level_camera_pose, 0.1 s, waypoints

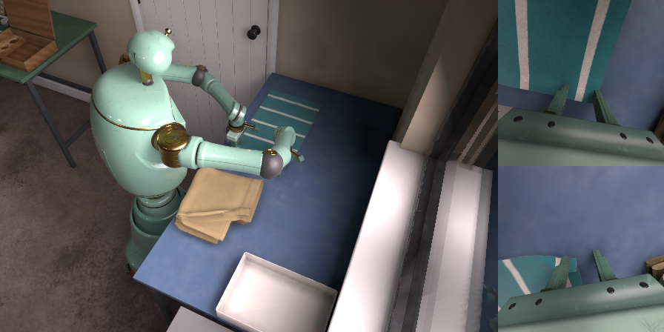R 136 1322 1065, -1 100 1, -41 0 -91, 44. L -54 1321 1197, 0 100 0, -41 0 -91, 45. Base. Camera 1338, 0 77 63, 100 0 0
R534831516499600501459500409044 L486830549500600500459500409045 B500500500

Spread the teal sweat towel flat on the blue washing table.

R534831516499600500459500409044 L486830549500600501459501409045
